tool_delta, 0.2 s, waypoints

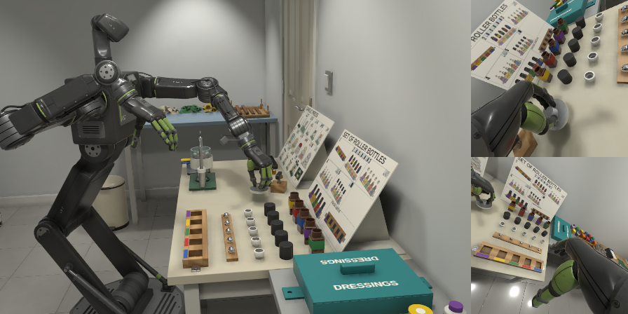R -236 286 1142, -1 100 1, 98 1 -18, 96, tips 15 -12 123, 21 106 124, 4 106 125, -13 107 122, -28 104 102. L 67 527 1459, -1 100 0, -74 0 67, 15, tips 15 -32 124, 24 -61 125, 6 -63 125, -10 -40 61, -21 -40 56. Base. Camera 597, -1 28 96, 100 3 0

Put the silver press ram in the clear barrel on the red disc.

R500500500500500500500t500500500 L498532451501501514485t500489497i499505498m500507497r500500497l500500499 B500500500
